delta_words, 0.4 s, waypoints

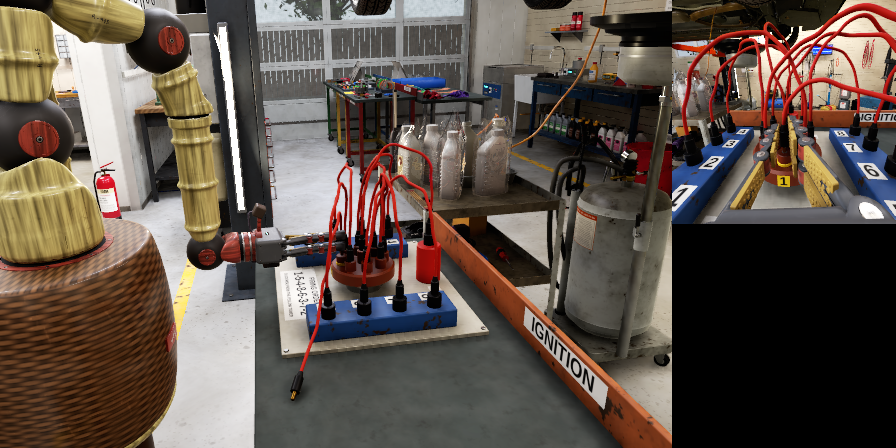R -17 415 1050, 97 4 25, 25 -1 -97, 13. Base. Camera 548, -1 34 94, 100 4 0

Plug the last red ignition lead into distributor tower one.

R down 6 near 1 tipaway 0 close 13 B500500500
